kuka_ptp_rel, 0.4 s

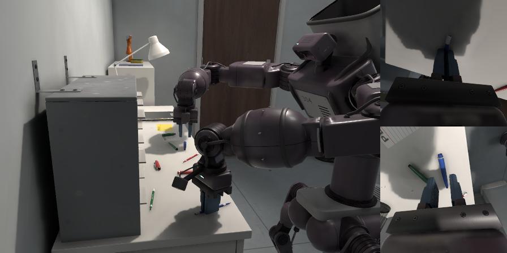R joints 111 62 -75 102 88 -85 -14, 720 -136 57, 0 -1 -100, -98 18 0, 24. L joints 97 80 -70 97 88 -78 61, 737 337 12, 0 0 -100, 35 -94 0, 5. Torso joints 87. Camera 911 946 392, -18 -95 -27, -98 18 2

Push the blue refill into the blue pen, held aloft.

R: PTP_REL {A1 0.53, A2 1.94, A3 -0.31, A4 5.14, A5 -4.68, A6 4.46, A7 -0.73}
L: PTP_REL {A1 4.42, A2 0.46, A3 2.50, A4 2.34, A5 2.59, A6 -6.31, A7 3.09}
L: GRIP(0.2)
